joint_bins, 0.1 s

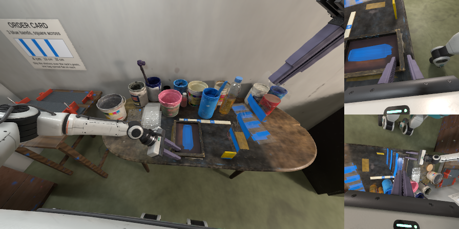R joints 126 55 -95 92 -51 98 -135, 428 -224 445, 0 39 -92, 0 92 39, 2. L joints 73 39 -111 101 99 -24 138, 403 5 28, 2 -68 -73, -100 -4 0, 36. Torso joints 341. Base. Head 6 47. Camera 149 8 589, 68 7 -73, 10 -100 0

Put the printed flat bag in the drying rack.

128 128 128 128 128 128 128 11 128 128 128 128 128 128 128 72 128 128 128 128 128 128
